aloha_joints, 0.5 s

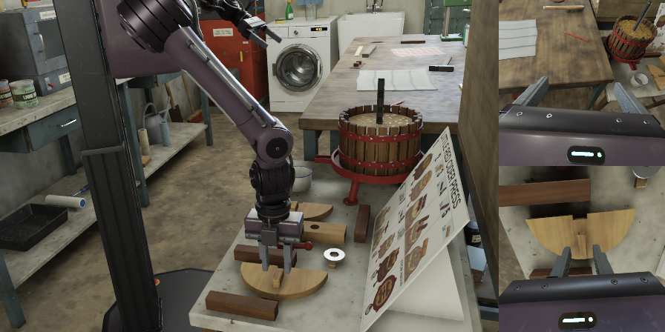R joints 33 92 -87 98 -36 -4 -148, 247 -509 60, 0 0 -100, 88 -48 0, 36. L joints 3 123 -42 116 15 26 -89, 483 371 378, 63 -53 -57, -64 -77 0, 110. Torso joints 779. Base. Camera 75 -1257 624, 16 90 -40, 98 -21 -7
[0.056, 2.143, -0.725, 2.020, 0.253, 0.452, -1.557, 1.00, 0.582, 1.610, -1.517, 1.713, -0.634, -0.077, -2.582, 0.33, 0.779, 0.000, 0.000, 0.000]

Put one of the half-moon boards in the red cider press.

[0.057, 2.143, -0.727, 2.021, 0.254, 0.452, -1.557, 1.00, 0.554, 1.529, -1.534, 1.629, -0.592, -0.087, -2.590, 0.05, 0.779, 0.000, 0.000, 0.000]
